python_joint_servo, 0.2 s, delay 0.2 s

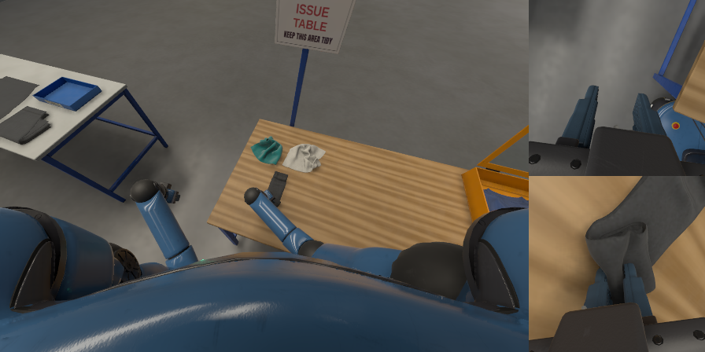R joints -41 9 73 -25 -86 9, 440 -31 21, 24 -35 -91, 51 -75 42, 19. L joints 32 -7 124 2 -96 -42, 400 403 192, 32 15 -93, -15 -97 -21, 42. Torso joints 789. Base. Head 0 60. Camera 96 0 898, 50 0 -87, 0 -100 0
right.servo_j([-0.707, 0.161, 1.282, -0.433, -1.502, 0.152])
right.gripper.move(0.019)
left.servo_j([0.554, -0.124, 2.170, 0.039, -1.680, -0.729])
left.gripper.move(0.042)
torso.move(0.789)
base.move(0.000, 0.000, 0.000)
head.move(0.001, 1.048)

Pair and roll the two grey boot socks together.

right.servo_j([-0.699, 0.162, 1.279, -0.434, -1.501, 0.149])
right.gripper.move(0.012)
left.servo_j([0.553, -0.123, 2.169, 0.039, -1.680, -0.728])
head.move(0.003, 1.046)
